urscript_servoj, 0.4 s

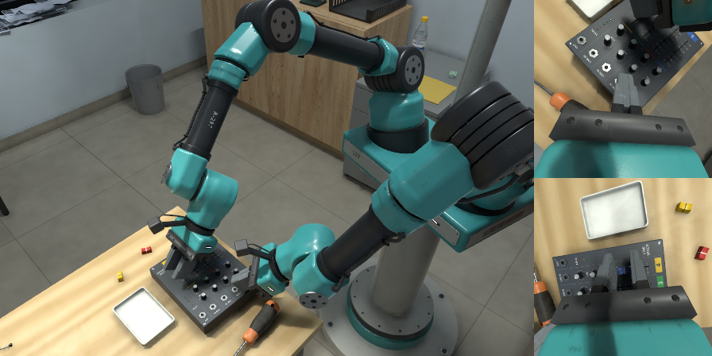R joints -11 61 77 109 -14 55, 776 0 63, 62 16 -77, 25 -97 0, 23. L joints 5 51 106 137 21 -1, 668 94 56, 63 -44 -64, -57 -82 0, 0. Camera 880 586 808, -37 -66 -65, -87 49 0
servoj([-0.1998, 1.0616, 1.3485, 1.9074, -0.2457, 0.9679]) # right
rq_move(193) # right
servoj([0.0862, 0.8859, 1.8489, 2.3890, 0.3677, -0.0203]) # left
rq_move(255) # left

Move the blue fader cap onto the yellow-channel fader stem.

servoj([-0.1975, 1.0799, 1.3413, 1.8752, -0.2430, 1.0002]) # right
rq_move(254) # right
servoj([0.0885, 0.8977, 1.8435, 2.3905, 0.3624, -0.0233]) # left
